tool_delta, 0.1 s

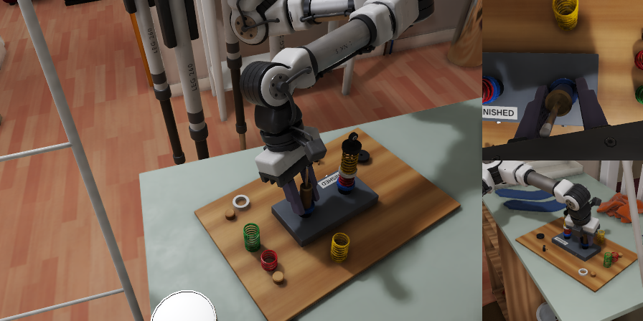R 70 561 452, 26 93 -27, -71 0 -71, 31. Base. Camera 624, -5 71 71, 100 8 0

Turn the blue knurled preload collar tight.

R499499500488500529510 B500500500
